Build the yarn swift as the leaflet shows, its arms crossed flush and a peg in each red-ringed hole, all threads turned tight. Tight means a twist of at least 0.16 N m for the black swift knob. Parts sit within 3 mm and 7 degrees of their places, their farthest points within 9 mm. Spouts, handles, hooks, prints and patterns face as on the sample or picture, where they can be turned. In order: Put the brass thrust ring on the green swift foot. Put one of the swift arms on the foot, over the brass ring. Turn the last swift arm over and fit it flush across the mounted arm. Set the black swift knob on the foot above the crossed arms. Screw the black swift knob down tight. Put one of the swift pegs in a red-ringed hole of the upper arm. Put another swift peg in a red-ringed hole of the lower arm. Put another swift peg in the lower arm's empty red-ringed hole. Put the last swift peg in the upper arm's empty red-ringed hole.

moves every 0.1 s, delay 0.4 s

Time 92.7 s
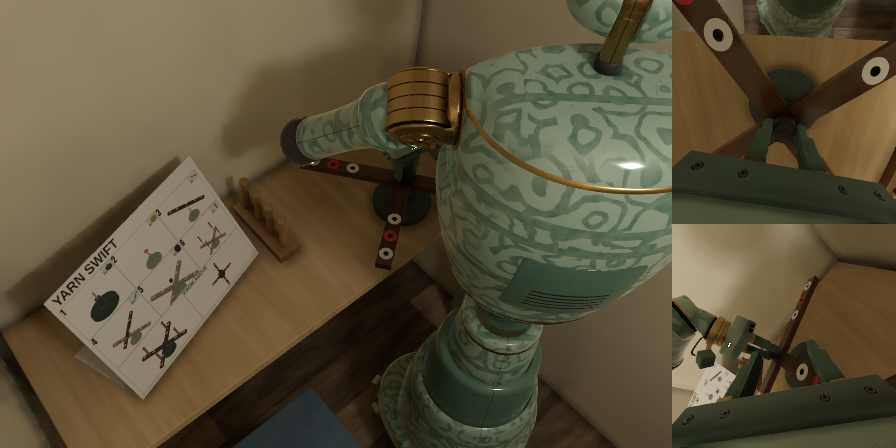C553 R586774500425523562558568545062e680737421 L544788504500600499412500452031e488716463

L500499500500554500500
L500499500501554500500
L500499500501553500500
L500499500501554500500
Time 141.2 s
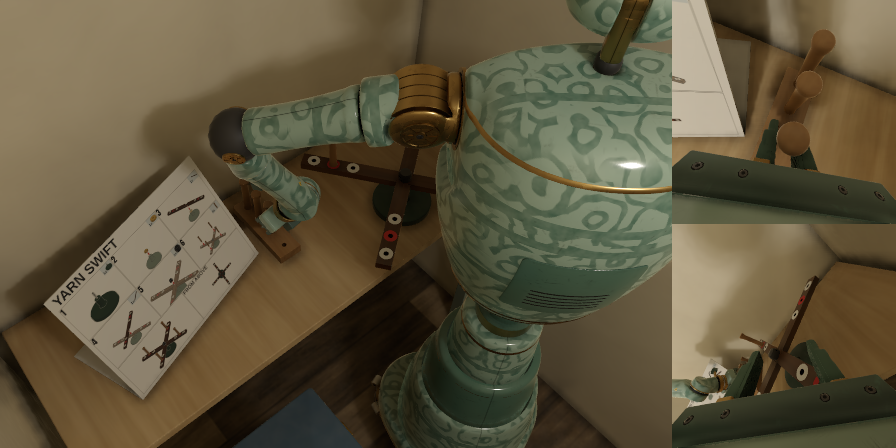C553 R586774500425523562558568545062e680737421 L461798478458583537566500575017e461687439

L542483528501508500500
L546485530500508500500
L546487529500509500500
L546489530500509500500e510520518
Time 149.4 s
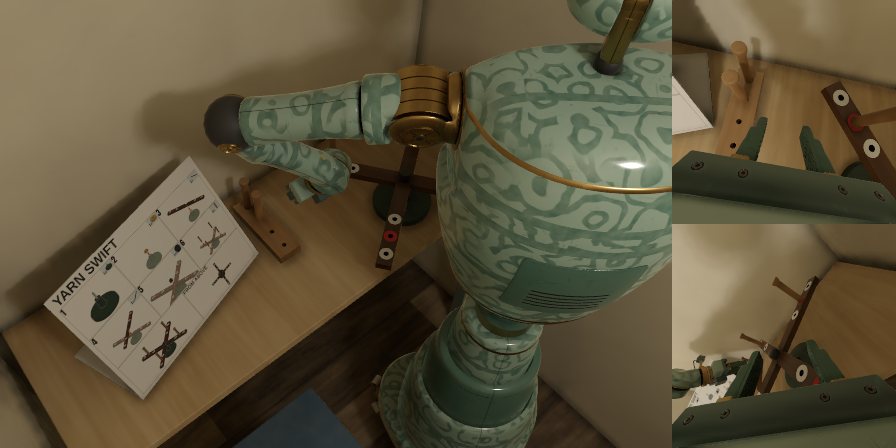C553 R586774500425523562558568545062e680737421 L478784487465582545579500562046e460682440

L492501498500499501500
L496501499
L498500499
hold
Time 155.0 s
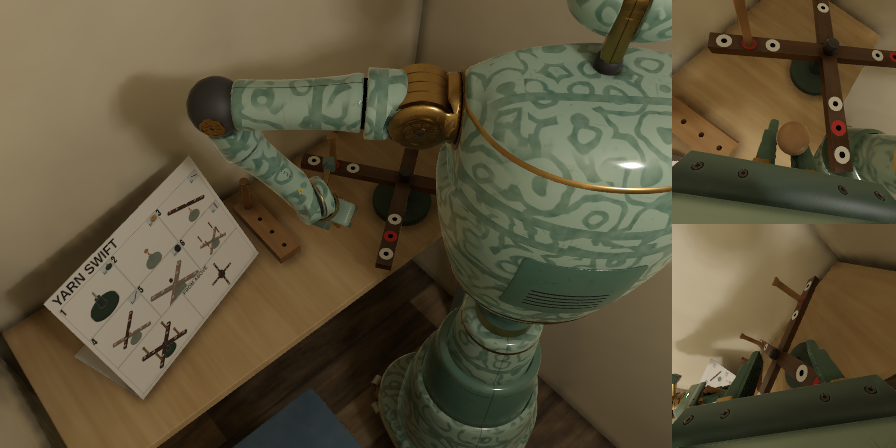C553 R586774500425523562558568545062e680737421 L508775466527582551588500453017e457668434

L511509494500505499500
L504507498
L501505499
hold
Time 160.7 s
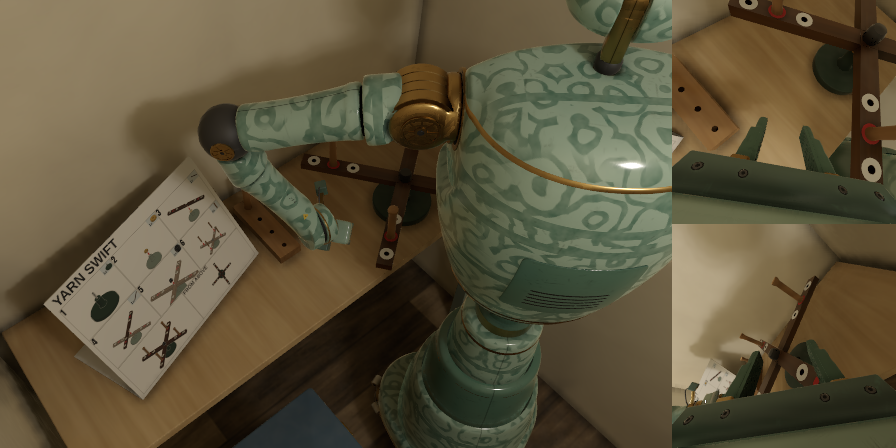C553 R586774500425523562558568545062e680737421 L499791465512582556598500479046e459682434

L472504514500481500500
L473501514500481500500
L474499514500482501500
L475496515500482501500
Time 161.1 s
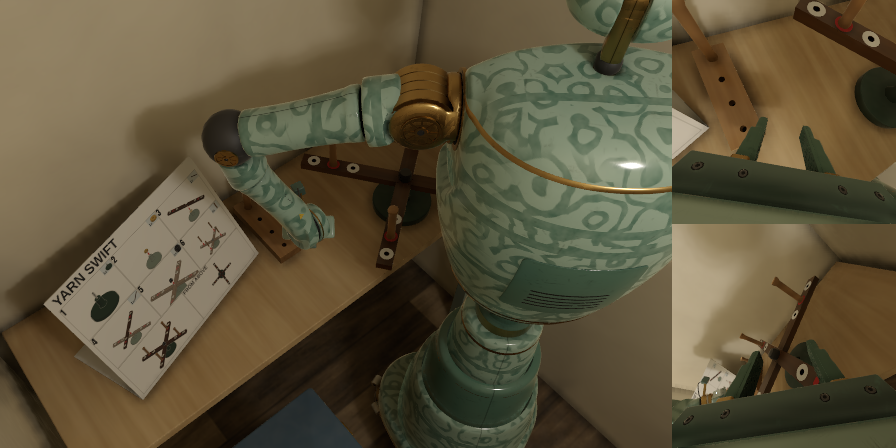C553 R586774500425523562558568545062e680737421 L485796471495581558600500508046e460685434

L476494515500481500500
L476492516500481500500
L477490516500481500500
L478488517500481500500
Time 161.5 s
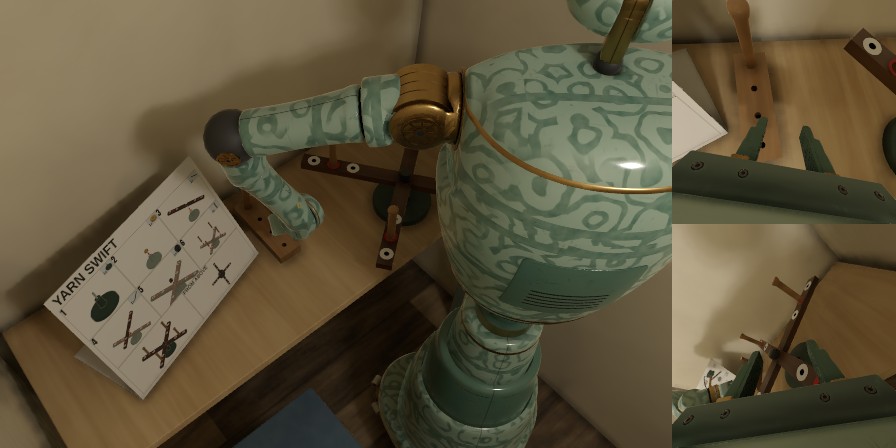C553 R586774500425523562558568545062e680737421 L474797477479581555594500535046e460686435

L479487516500482501500
L480487516500482501500
L483488514500484500500
L487489511500488500500
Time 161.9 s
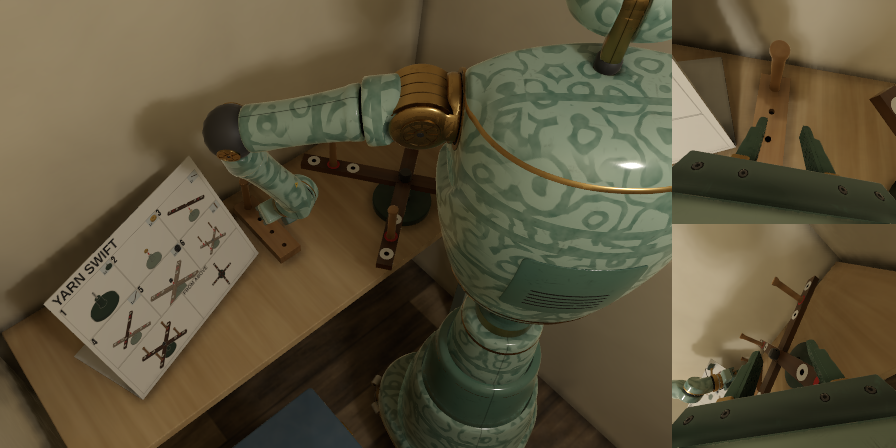C553 R586774500425523562558568545062e680737421 L463794484465581547580500560046e460684437

L491492507500492500500
L495495505500495500500
L498497502500497500500
L499498501
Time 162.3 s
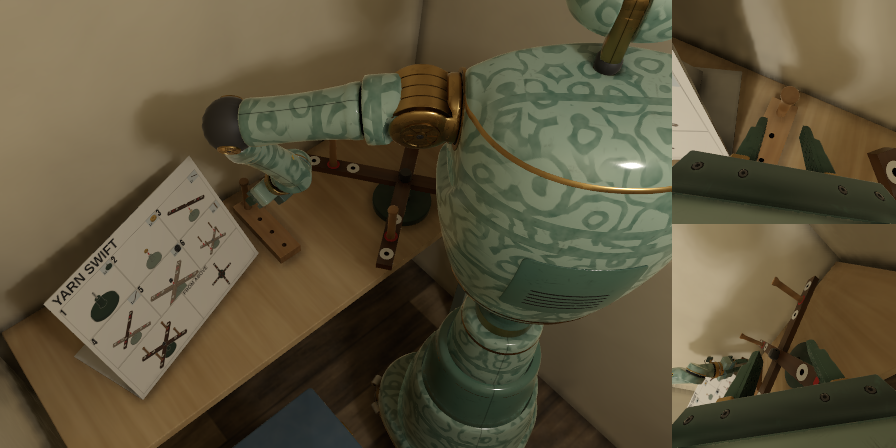C553 R586774500425523562558568545062e680737421 L455788490454581536561500579046e460682439

hold
hold
hold
L497506502
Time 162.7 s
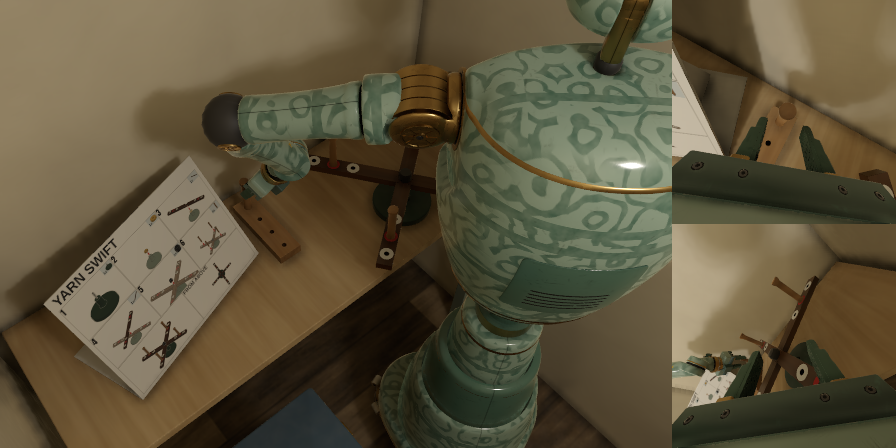C553 R586774500425523562558568545062e680737421 L452786492451581532554500584046e460682440

L494513504e503509505
L490521506e506516508
L488526508
L489524507
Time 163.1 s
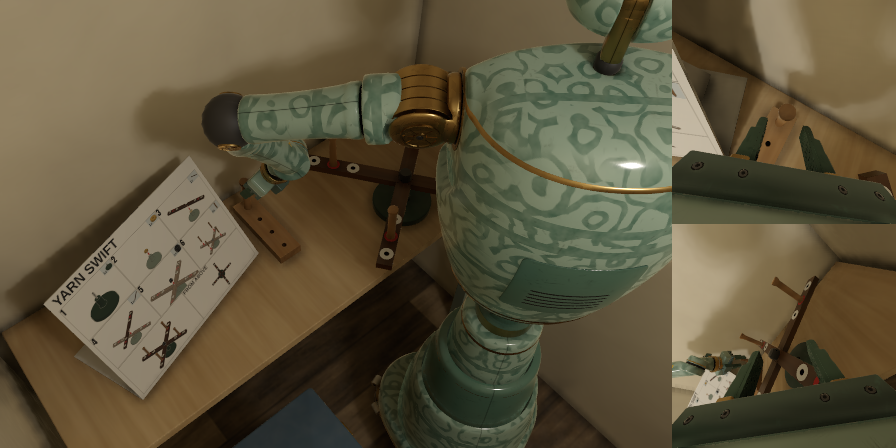C553 R586774500425523562558568545062e680737421 L452786493451581532554500584046e460682440

L492519505
L495512503
L497506502
L498502501
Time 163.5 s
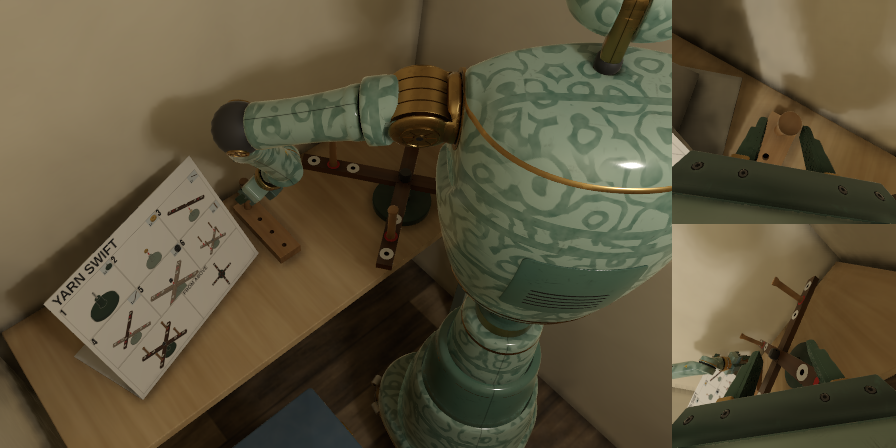C553 R586774500425523562558568545062e680737421 L447796496451581532554500584046e462688443

L499502501
L500501500
hold
hold
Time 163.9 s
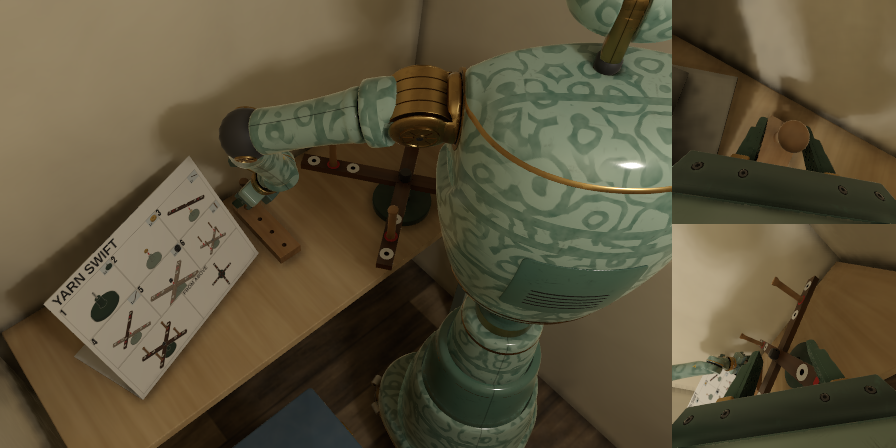C553 R586774500425523562558568545062e680737421 L445800497451581532554500584046e464693444

hold
R504497501501501500500 L500499500500499500460
R510493503502502500500 L500499500500500500460
R518488506503502500500 L500500500500500500474
R524483509505503500500 L500499499
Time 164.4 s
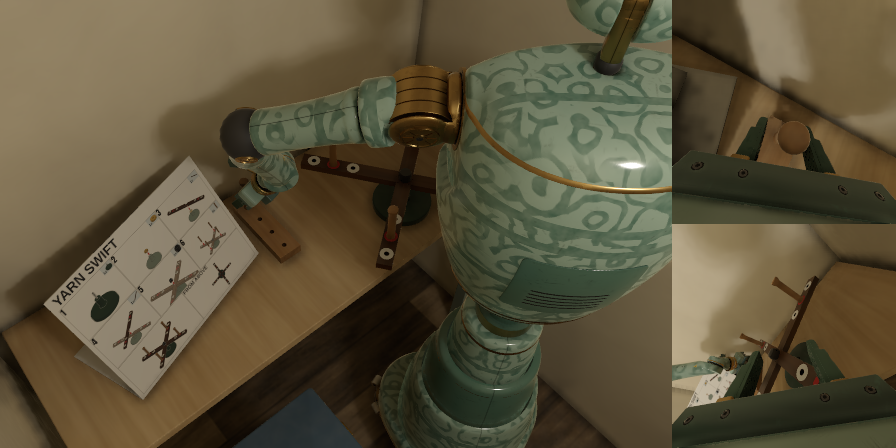C553 R586774500425523562558568545062e680737421 L445801497451581532554500584046e465694445

R531479511507505500500 L501493500
R534477512507505500500 L500485500
R532477511507505500500 L501479500
R527481510506504500500 L504476499500501500500
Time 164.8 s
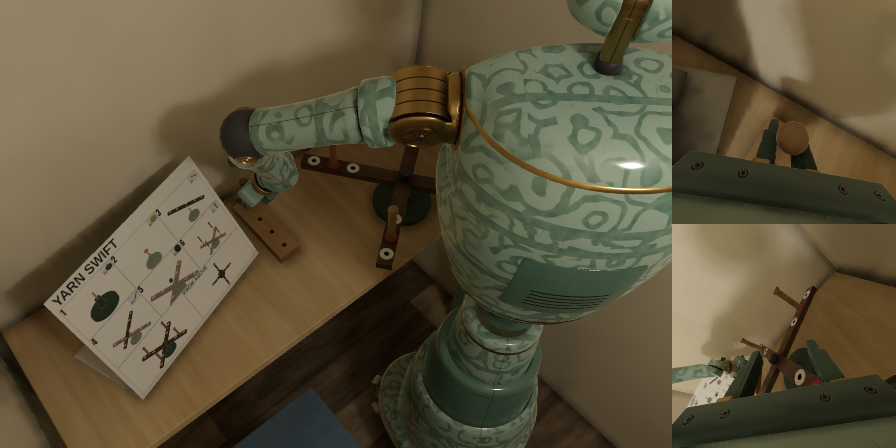C553 R592770502427521565560566546062e682736420 L444801497451581531553500585017e465694445

R520486507504503500500 L513476499500505500500
R513490505503502500500 L523479499500510500500
R506496502 L535483499500514500500
L544486498500517500500
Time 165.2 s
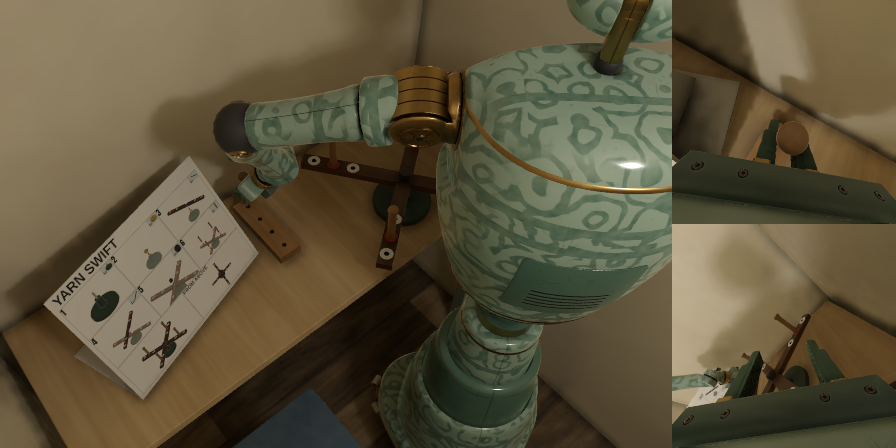C553 R606761507432514572563561548062e691732418 L445794497451581532554500584017e463689444

L549489498500519500500
L550491499501519500500
R500499499 L550492499501519500500
L550492498500519500500
